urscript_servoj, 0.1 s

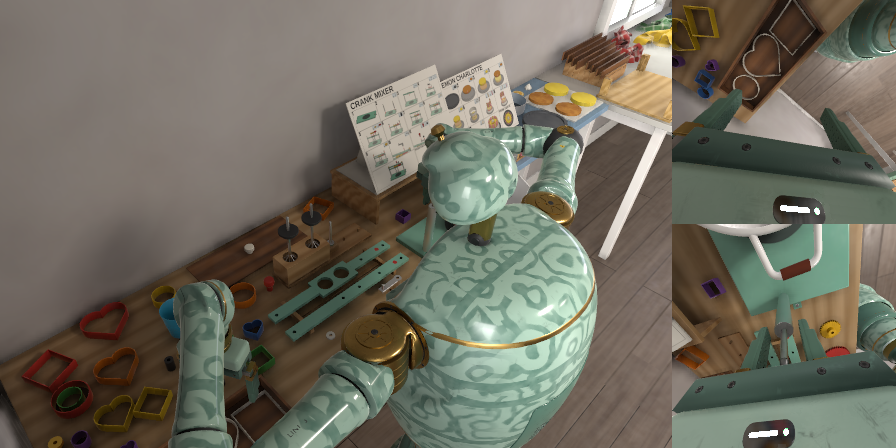R joints 102 73 -102 112 -121 100 101, 414 -375 1017, 0 1 -100, -100 7 1, 40. L joints 90 103 -68 137 -121 126 -70, 256 415 1118, 0 1 -100, -86 -50 0, 110. Torso joints 371. Base. Camera -271 621 1943, 56 -51 -65, -67 -74 0
servoj([1.7787, 1.2744, -1.7881, 1.9464, -2.1109, 1.7519, 1.7659]) # right
rq_move(162) # right
servoj([1.5741, 1.8053, -1.1861, 2.3867, -2.1193, 2.2017, -1.2157]) # left
rq_move(0) # left
set_torso([0.371])
set_base([0.000, 0.000, 0.0000])

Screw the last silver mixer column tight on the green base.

servoj([1.8248, 1.2695, -1.8372, 1.9491, -2.1005, 1.7414, 1.3336]) # right
servoj([1.5747, 1.8052, -1.1831, 2.3865, -2.1193, 2.2052, -1.2176]) # left
set_base([0.000, 0.000, 0.0002])
